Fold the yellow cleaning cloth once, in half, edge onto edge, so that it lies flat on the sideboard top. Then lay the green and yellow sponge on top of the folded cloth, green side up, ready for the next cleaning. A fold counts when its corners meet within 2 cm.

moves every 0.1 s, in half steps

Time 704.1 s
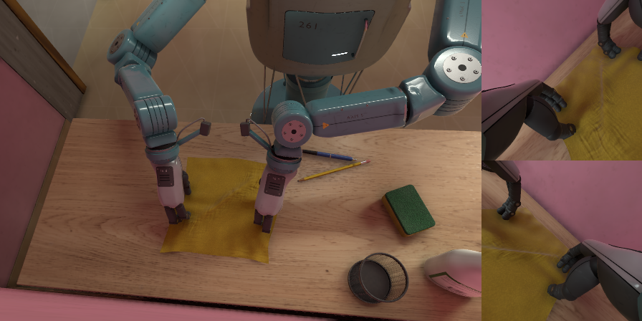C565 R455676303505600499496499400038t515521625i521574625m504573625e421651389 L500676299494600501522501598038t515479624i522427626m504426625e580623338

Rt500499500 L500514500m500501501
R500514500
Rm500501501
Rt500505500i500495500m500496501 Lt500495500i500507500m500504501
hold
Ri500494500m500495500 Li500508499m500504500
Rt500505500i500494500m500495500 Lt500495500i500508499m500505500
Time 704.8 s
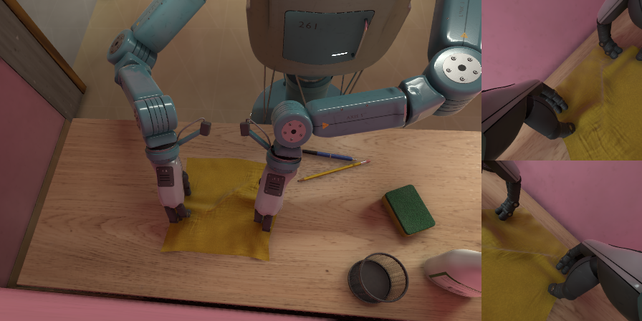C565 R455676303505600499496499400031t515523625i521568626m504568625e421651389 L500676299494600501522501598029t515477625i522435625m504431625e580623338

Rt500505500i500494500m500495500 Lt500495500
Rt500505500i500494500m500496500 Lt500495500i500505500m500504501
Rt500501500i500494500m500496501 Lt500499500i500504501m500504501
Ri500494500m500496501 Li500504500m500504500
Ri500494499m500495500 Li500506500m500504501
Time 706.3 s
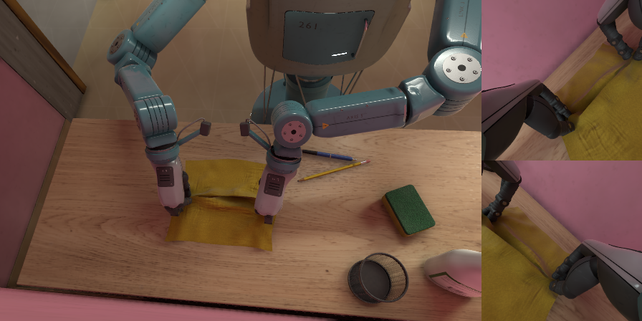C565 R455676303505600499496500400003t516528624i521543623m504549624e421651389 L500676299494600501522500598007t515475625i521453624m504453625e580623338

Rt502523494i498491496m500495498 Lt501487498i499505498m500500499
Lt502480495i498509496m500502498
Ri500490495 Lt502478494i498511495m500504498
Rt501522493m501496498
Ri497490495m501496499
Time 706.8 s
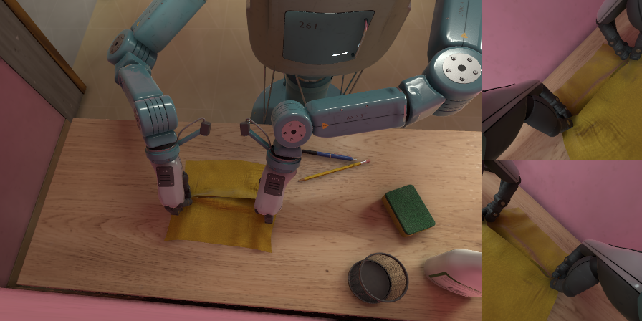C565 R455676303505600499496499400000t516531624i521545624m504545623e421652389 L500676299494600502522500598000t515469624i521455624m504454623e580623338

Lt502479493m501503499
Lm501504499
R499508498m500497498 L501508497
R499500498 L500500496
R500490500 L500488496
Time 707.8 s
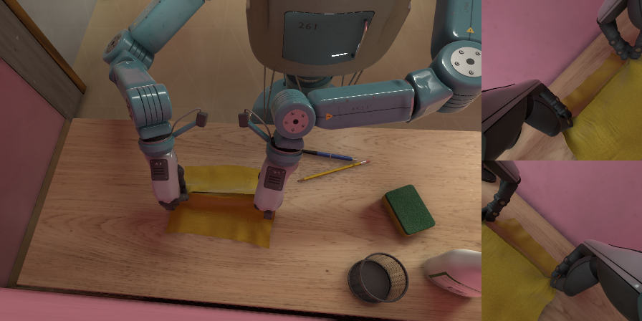C565 R455667303505600499496500400000t515533624i522545624m504544623e420648386 L500667299494600501522500598000t515469624i522455624m505455624e581619337

R500496500
hold
hold
R501480502500498500500 L502478504500498500500
R500458506501498497500 L501456508
R499444509501496497500 L500440511501496502500
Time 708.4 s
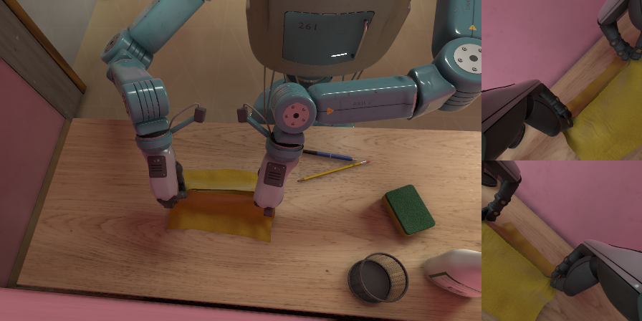C565 R455662304506600500497500400000t515533624i522545624m504544623e420647385 L500662300494600501521500598000t515469624i522455624m505455624e581616337

R499442513 L501436513501496502500e504462500
R499444518499496498500 L500438522499496503500e504454500
R498446527498496496500 L501442532499496503500e505448502
R498454538 L502456547501496502500e508456503
R500462546501496497500 L502466556501498502500e510468502
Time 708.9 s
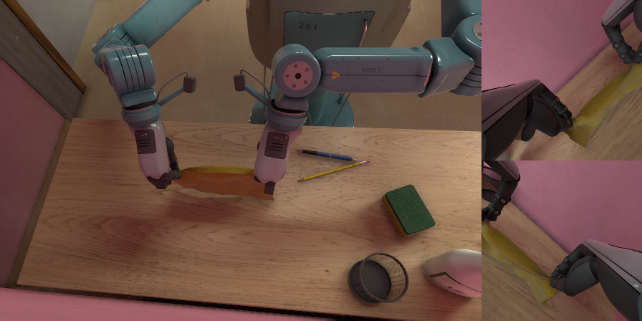C565 R455648310508600499500499400000t515533624i522545624m504544623e418641385 L500647307491600501517501599000t515469624i522455624m505455624e582605338

R501474554501496497500 L501478565501498502500e503474503
R499482559501496497500 L500484567501496502500e502466506
R498484562501496497500 L501490569501496502500e500468506
R499486559501496497500 L502490566501496502500e498478505
R501490554501496497500 L503490559501496502500e493486505
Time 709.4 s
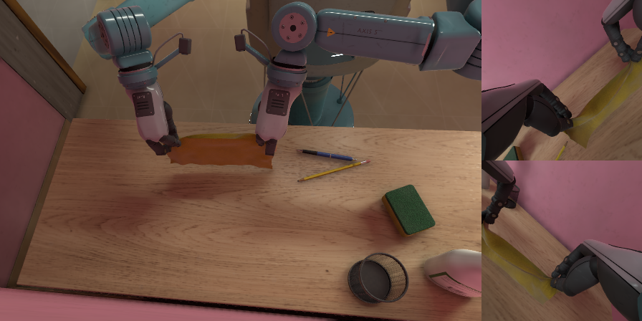C565 R455643325510600499504499400000t515533624i522545624m504544623e411638395 L500643324489599500514501599000t515469624i522455624m505455624e582598339

R500492546 L501492549501498502500e492478508
R499494529 L500496530e498482505
R500498511 Le499492503
L502500499
hold
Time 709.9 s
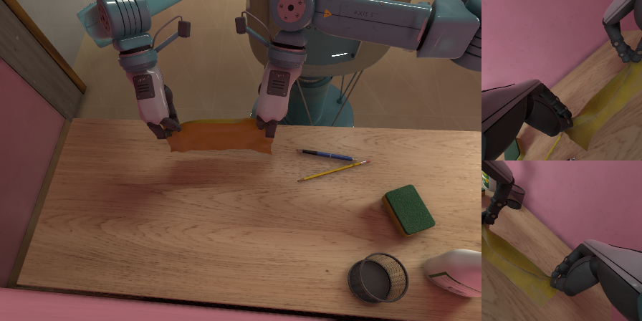C565 R455642331511599500505499400000t515533624i522545624m504544623e409635400 L501642331488599500513501599000t515469624i522455624m505455624e582595340

hold
hold
hold
L500500500
hold
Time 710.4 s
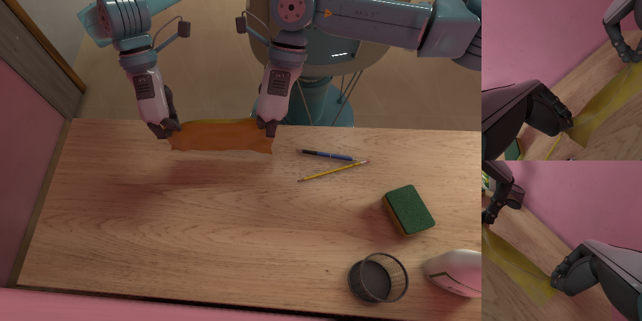C565 R455642331511599500505500400000t515533624i522545624m504544623e409635400 L501642331488599500513501599000t515469624i522455624m505455624e582595340

hold
hold
hold
hold
hold
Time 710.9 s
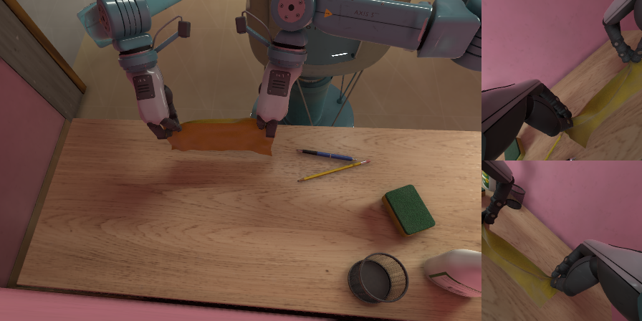C565 R455642331511599500505500400000t515533624i522545624m504544623e409635400 L501642331488599500513501599000t515469624i522455624m505455624e582595340

hold
hold
hold
hold
hold
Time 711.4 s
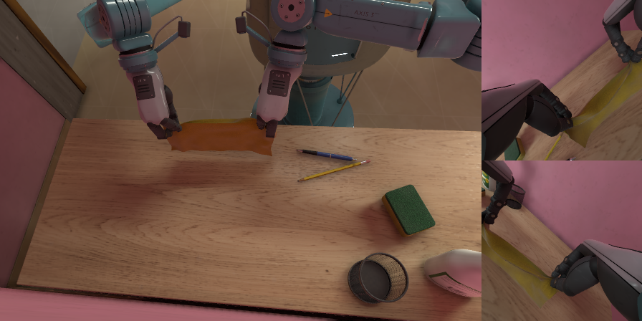C565 R455642331511599500505500400000t515533624i522545624m504544623e409635400 L501642331488599500513501599000t515469624i522455624m505455624e582595340

hold
hold
hold
hold
R497504499 L503504501
R494506500 L504506500
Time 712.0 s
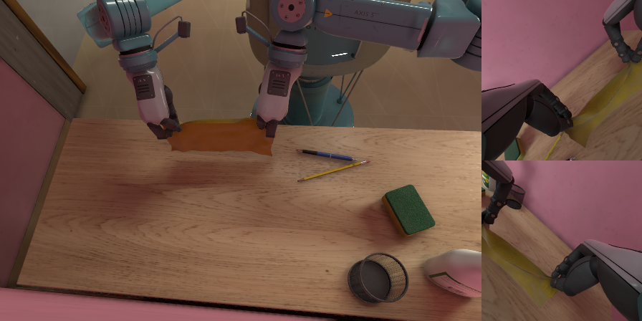C565 R455642331511599500505500400000t515533624i522545624m504544623e409636401 L501642331488599500513501599000t515469624i522455624m505455624e582595340

R492508501 L506508500
R494506500 L506506500
L504504500
hold
R497500499
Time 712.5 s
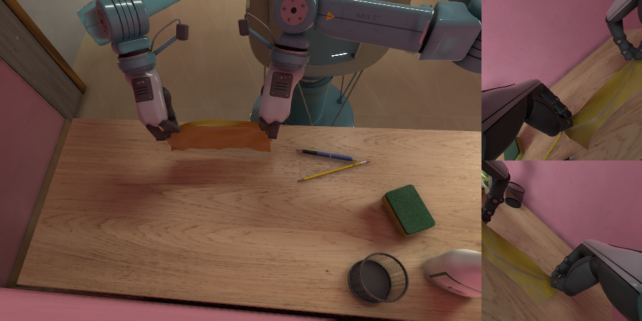C565 R454643331511599500505500400000t515533624i522545624m504544623e409636402 L502643331488599500513501599000t515469624i522455624m505454624e583596339

hold
hold
Lt502479493
hold
hold
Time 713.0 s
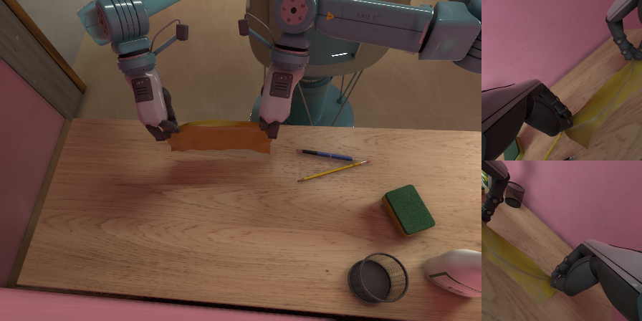C565 R454643331511599500505500400000t515533624i522545624m504544623e409636402 L502643331488599500513501599000t515468624i522455624m505454624e583596339

Lm500504498
hold
hold
R500522494502500499500 L501522493503500501500
R499546487506500500500 L501546487506500500500
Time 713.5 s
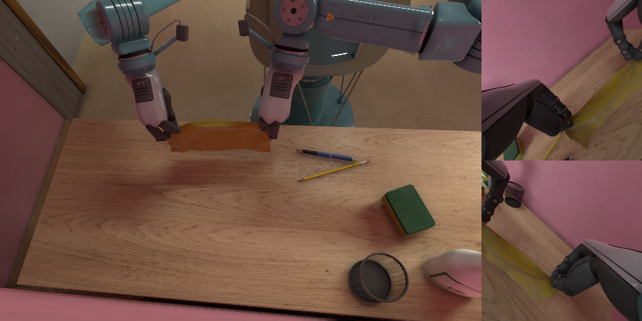C565 R454645331511599500505500400000t515533624i522545624m504544623e409636402 L502644331488599501513501599000t515468624i522455624m504455624e583596339

R500558478509500501500 L501558476511500500500
R499556468511500500500 L499556468511500500500
R499546457511500500500 L501548456509500501500
R499538446509500501500 L501540445508500499500
R499532442509500501500 L501534441511500500500e505520496
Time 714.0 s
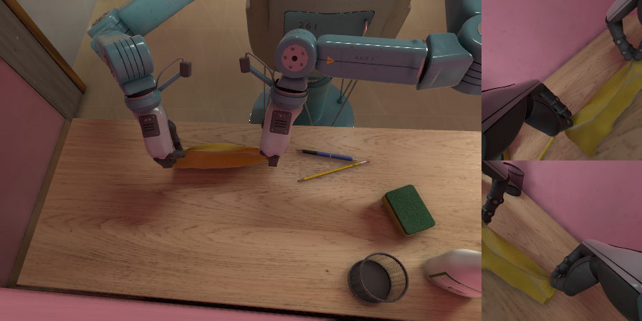C565 R454657322511599509505509401000t515533624i522545624m504544623e413643396 L501657322488599509513492599000t515468624i522455624m504455624e584606337

R499530440509500501500 L500532439511500500500
R499530440509500501500 L502532438509500501500
R499532442509500501500 L500532439509500501500
R498534444509500501500 L501534441509500501500
R498534442509500501500 L501534441509500501500
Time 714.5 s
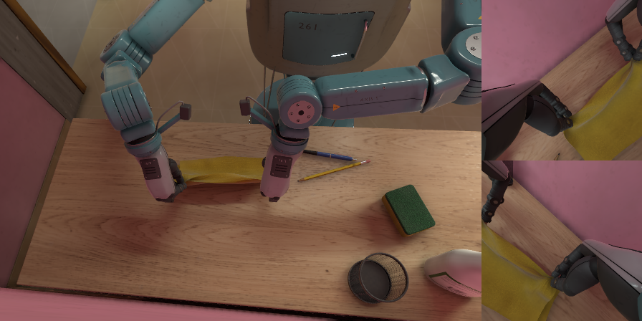C565 R454666307511598519505518402000t515533624i522545624m504544623e422646382 L501665307488598519513483598000t515468624i522455624m504454624e583612337

R499534442509500501500 L500534439509500501500
R499532442509500501500 L500532439508500499500
R497528447507500501500 L501530445508500499500
R499524455504500500500m500496498 L500526454506500500500
R500514474 L501516471
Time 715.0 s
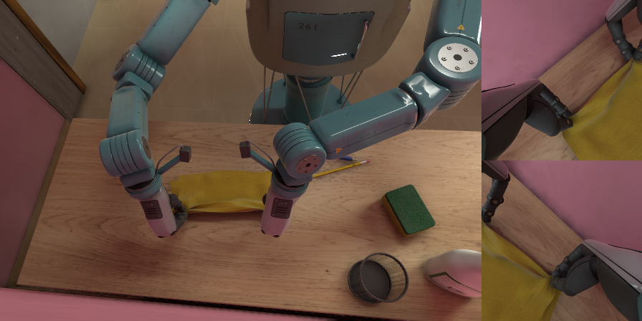C565 R454673293511596526505526404000t515533624i522545624m504544623e431645370 L501673293488596526513475596000t515468624i522455624m504454624e575618339

R501506491500500500500
L501500497500500500500
hold
hold
hold
Rt501517494i497492496m501499499 Lt502482494i498507496m500501498
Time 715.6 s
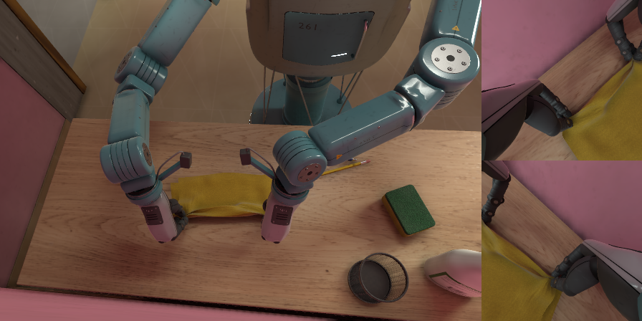C565 R454674292511596526505526404000t515533624i522545624m504544623e432645369 L501674292488596527513475596000t515468624i522455624m504454624e574619339

Rt501507497i499504500m500510501 L502500499t501494498i500493501m500489501
Rt500495500i500518503m500518502 Lt500508500i501478502m500479502
Rt500489501i500521502m500520502 Lt500514501i500476502m500477502
Ri500520500m500517501 Lt500515501i499478500m500483500
Ri500510499 Li499489499m500490499
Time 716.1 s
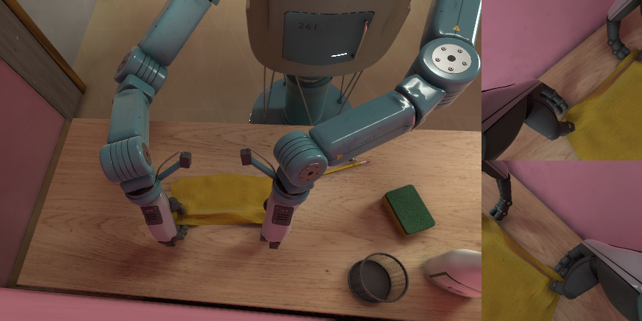C565 R454674292511596526505526404026t515526624i521566626m504566625e432645369 L502674292489596527513475596033t515478624i521430626m504430625e574619339

Lt500503500m500496500
Li500499500
hold
hold
R500498500 L500498500
R500494500 L500494500
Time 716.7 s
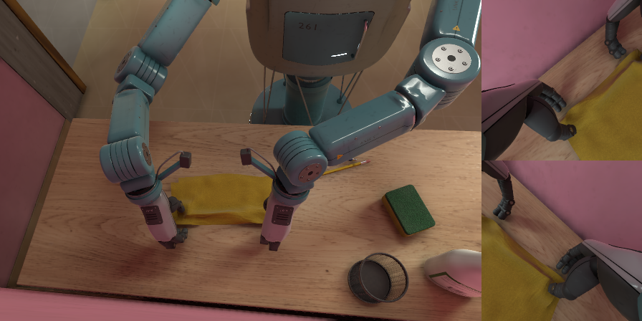C565 R454674292511596526505526404033t515523625i521570625m504570625e432645369 L501674292488596527513475596040t515481624i521425625m504426625e574619339

R499482498 L499484498
R500468496 L500468496
R500458500498504501500 L501458502
R499456513497512503500 L504454514497502499500
R498460527494522507500 L512456528493506499500
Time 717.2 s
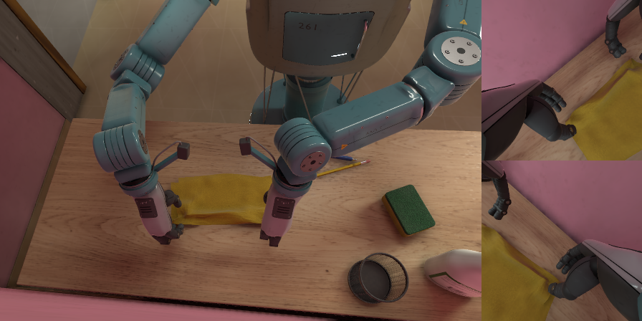C565 R454665293511596524499524403033t515523625i521570625m504570625e431642368 L502665293489596526514476596040t515481624i521425625m504426625e575615339

R497468534490530508500 L520462537488508498500
R497480538490534508500 L529468544488510496500
R494492544491534510500 L535476548487512495500
R493498544491534510500 L539480551484514494500e558474493
R494502544489536511500 L541484552484514494500
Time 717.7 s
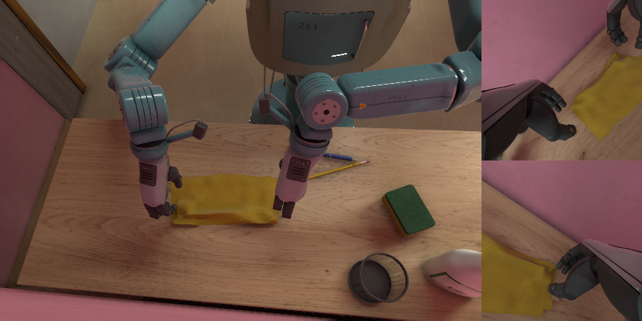C565 R452661303508599512468514406033t515523625i521570625m504570625e425645376 L511658305495599513523488597040t515481624i521425625m504426625e590609336

R494504544489536511500 L541484552485512495500
R494506544491536510500 L541488552487512495500
R494506544491536510500e485502521 L540488548487512495500
R493506544491536510500e481490521 L536490544489510494500
R495504535492526508500e485488515 L527492532492508497500
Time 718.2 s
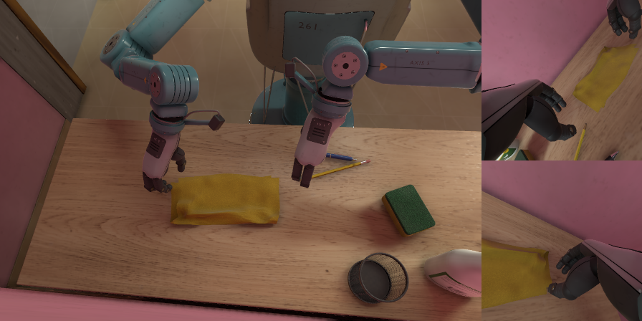C565 R450663314501600501439501421033t515523625i521570625m504570625e421646383 L521654316499600501532499595040t515481624i521425625m504426625e602604336

R498502516495514504500 L513496516
hold
R500500500
hold
R500502500502502499500 L500500500499500498500
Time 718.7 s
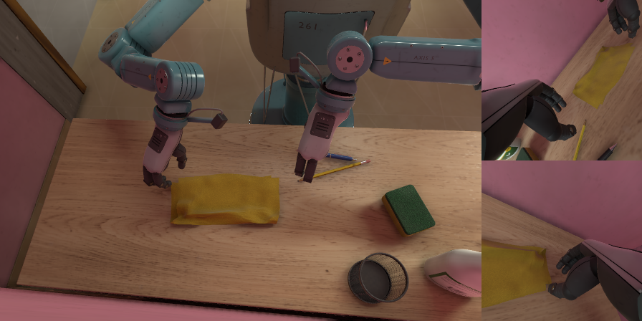C565 R450663316500600499436499423033t515523625i521570625m504570625e420645384 L522654318500600500533500594040t515481624i521425625m504426625e604604336

R499514498503512503500e505496487
R501526497505524507500e508490477
R504532498506532508500e505468470
R504532498506534508500e499448468
R500532500506532508500e500444470
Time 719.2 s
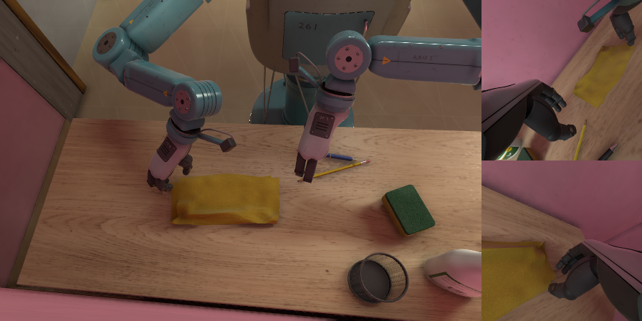C565 R451670315494600505420498440033t515523625i521570625m504570625e421639378 L522654318500600500533500594040t515481624i521425625m504426625e604604336

R500534500505528507500e504454472
R500534500503516503500e504470483
R500532500501506502500e500490496
R500518500
hold
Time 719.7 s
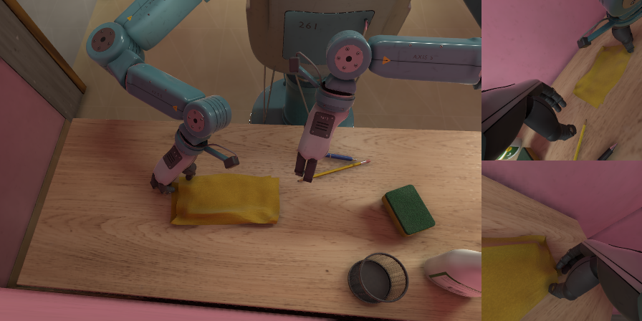C565 R450676315492599507414497449032t514523624i521570625m504570625e422633374 L522654318500600500533500594040t515481624i521425625m504426625e604604336

R500506500t501500500
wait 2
R498506501500494500500t501505500i500495500m500495500
R496506502500488500500
R494506500501484502500i500495500m500495500
R494506500501484502500m500499499
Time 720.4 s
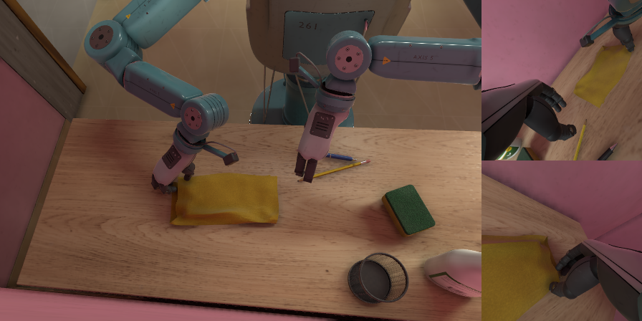C565 R450676315492599506418497443025t515526624i521566625m504565625e420632376 L522654318500600500533500594040t515481624i521425625m504426625e604604336

R494506500499484503500t501511498i500493499m500497499
R492506501499484503500t502518495i499489497m501494498
R494506500500484500500t502518494i499489496m501494498
R496504500500486500500t501509497i500494498m500496499
Rt500500501i500499500
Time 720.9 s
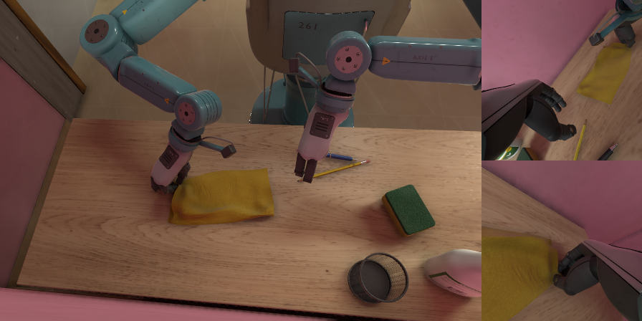C565 R448677315491599505426496433002t516541621i521556623m505559623e417631380 L522654318500600500533500594040t515481624i521425625m504426625e604604336

R498500501t500497502i500501501m500501501
R498500501500498500500t500496502m500501501
Ri500501501m500500501
R500502500t499496502i500501501
Ri500501501
Rt499496501
hold
R500502500m500500501
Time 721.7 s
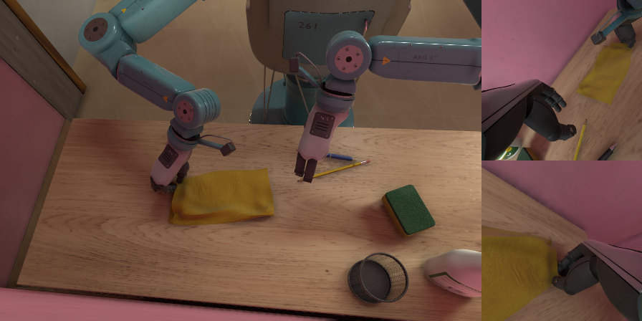C565 R448676315490599504427496431007t515537623i521558625m504559624e417631380 L522654318500600500533500594040t515481624i521425625m504426625e604604336

R500494500t500494502i500504501m500503501
R500488500t500491502i500508501m500506501
R500484500t500491501i500509500m500508500
R498480501500498500500
R498470501500494500500
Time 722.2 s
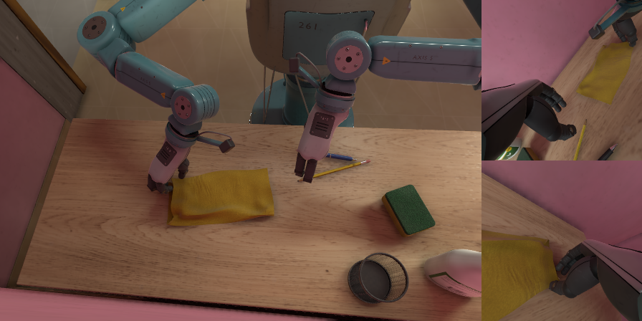C565 R448673315490599504428496431025t515527625i521567625m504567625e417630380 L522654318500600500533500594040t515481624i521425625m504426625e604604336

R496466502500488500500
R493470503499476498500
R492480506500468496500
R488486507500464496500
R488490507500464496500
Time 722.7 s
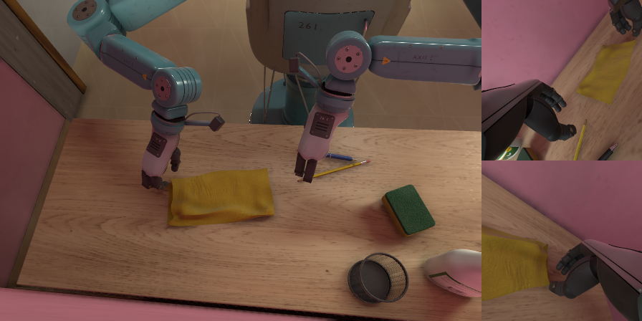C565 R446666316492600502447498415027t515526625i521568625m504568625e412626387 L522654318500600500533500594040t515481624i521425625m504426625e604604336

R485492506500464496500
R483492507500464496500
R484494509500464496500
R484496509500462496500
R484496509500462496500
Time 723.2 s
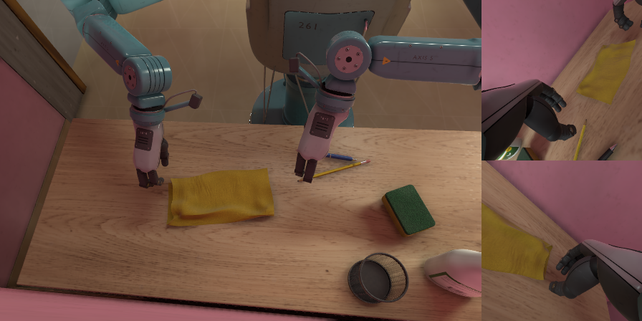C565 R442665318495600501478500403027t515526625i521568625m504568625e407622400 L522654318500600500533500594040t515481624i521425625m504426625e604604336

R482496508500464496500
R483494507501464497500
R483494507501464497500
R484496509500464496500
R482496510500464496500
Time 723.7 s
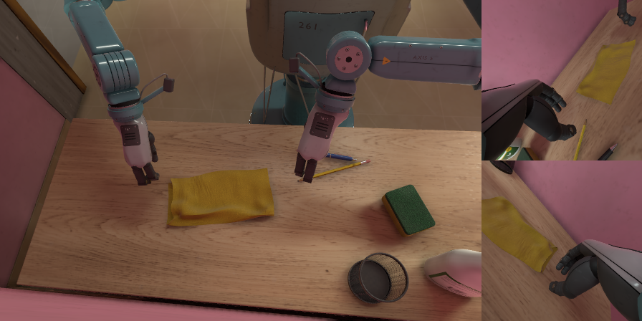C565 R438664321498600500510500401027t515526625i521568625m504568625e404618409 L522654318500600500533500594040t515481624i521425625m504426625e604604336

R482496508500464496500
R485496506501470497500
R493498503499482498500
hold
R500500500
